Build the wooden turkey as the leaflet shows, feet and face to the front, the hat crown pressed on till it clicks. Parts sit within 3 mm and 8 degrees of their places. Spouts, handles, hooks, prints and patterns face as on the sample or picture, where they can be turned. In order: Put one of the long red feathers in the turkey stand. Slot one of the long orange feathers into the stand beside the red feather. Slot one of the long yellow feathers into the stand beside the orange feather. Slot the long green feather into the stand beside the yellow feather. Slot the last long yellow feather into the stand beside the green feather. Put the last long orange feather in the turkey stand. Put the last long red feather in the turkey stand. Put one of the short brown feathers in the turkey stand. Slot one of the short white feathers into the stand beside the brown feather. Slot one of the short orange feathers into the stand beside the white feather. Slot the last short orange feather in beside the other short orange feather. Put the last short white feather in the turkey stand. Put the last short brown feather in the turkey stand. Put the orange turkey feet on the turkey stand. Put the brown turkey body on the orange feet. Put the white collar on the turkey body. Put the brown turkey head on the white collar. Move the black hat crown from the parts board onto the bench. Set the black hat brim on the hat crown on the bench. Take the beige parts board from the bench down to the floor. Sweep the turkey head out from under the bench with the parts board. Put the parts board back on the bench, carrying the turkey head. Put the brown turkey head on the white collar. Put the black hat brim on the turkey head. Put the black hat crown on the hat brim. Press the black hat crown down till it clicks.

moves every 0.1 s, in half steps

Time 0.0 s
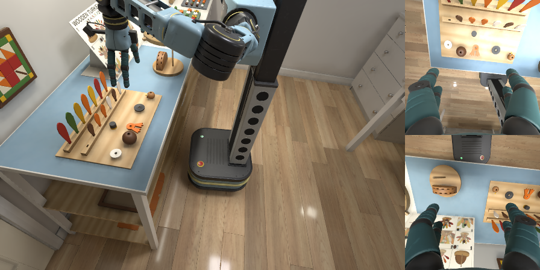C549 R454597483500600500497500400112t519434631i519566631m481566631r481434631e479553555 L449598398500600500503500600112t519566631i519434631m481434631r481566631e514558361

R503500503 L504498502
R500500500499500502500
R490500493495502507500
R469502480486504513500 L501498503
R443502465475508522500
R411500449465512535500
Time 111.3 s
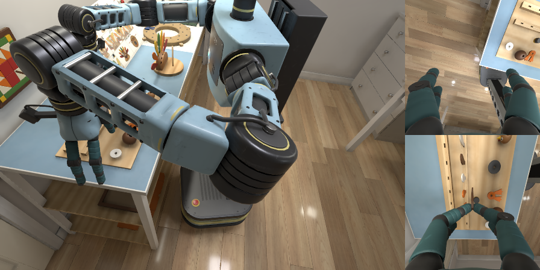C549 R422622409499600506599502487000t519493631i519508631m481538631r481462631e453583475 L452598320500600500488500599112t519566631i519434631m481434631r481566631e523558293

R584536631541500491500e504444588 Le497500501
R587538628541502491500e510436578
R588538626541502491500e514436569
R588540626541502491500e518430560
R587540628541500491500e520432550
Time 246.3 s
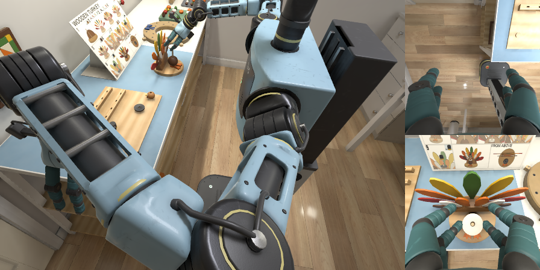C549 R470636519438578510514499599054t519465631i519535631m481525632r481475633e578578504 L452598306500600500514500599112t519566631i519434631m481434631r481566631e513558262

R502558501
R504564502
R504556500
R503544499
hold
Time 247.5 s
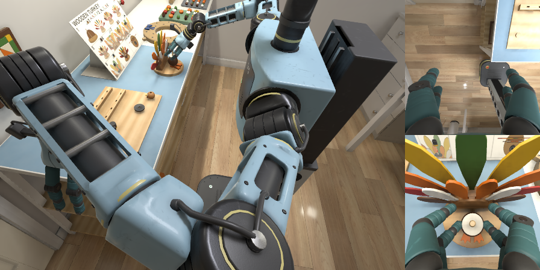C549 R470648519439578510514499599054t519465631i519535631m481526632r481473632e575578505 L452598306500600500514500599112t519566631i519434631m481434631r481566631e513558262

R503492499t500496500i500504500m500503500r500498500
R508478497t500498500i500502500r500497500
R516460494500502500500t500501500i500499500
R522444483501512498500m500509499r500492499e532500492
R526436470500528496500t500502500m500507499e532500492
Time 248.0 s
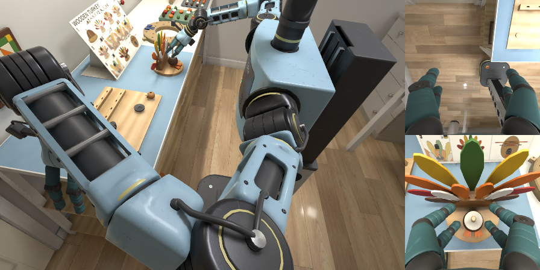C549 R472642518439579512517499598055t519464631i519536631m481533632r481468632e578577504 L452598306500600500514500599112t519566631i519434631m481434631r481566631e513558262

R527442453499550493500e517502496
R524452438496570490500r500498499e490502504
R519464430496582490500
R516470426495588491500
R509480428495590491500m500499500
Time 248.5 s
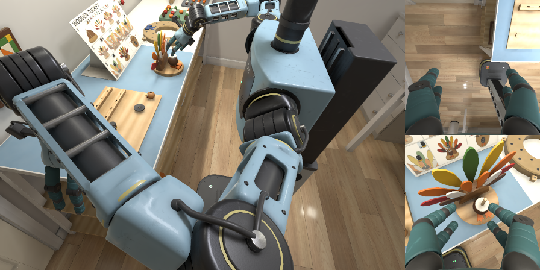C549 R477635506456583534560499580054t519465631i519535631m481536631r481464631e576578504 L452598306500600500514500599112t519566631i519434631m481434631r481566631e513558262

R502488429492592492500
R493498430491592492500e362502513
R488506432490590493500r500501500e353500503
R481512433490590493500e354498490
R475516435489590495500
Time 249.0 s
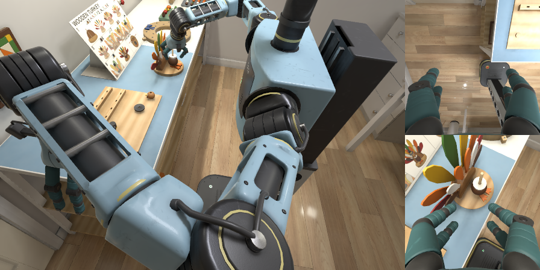C549 R475635494485587546595500531054t519465631i519535631m481535631r481465631e552578506 L452598306500600500514500599112t519566631i519434631m481434631r481566631e513558262

R470522437488590497500
R467526440489590500500
R464530441488590502500
R464532441488588502500
R464530441487588505500
